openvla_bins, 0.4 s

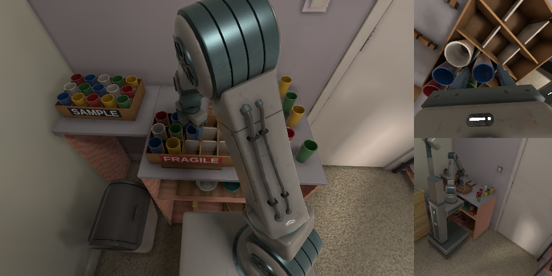R -52 -29 752, 0 58 82, 68 60 -42, 64. Base. Head 0 54. Camera 685, 0 -58 -81

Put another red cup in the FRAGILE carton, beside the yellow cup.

128 124 122 128 128 128 156 128 128 128 128 128
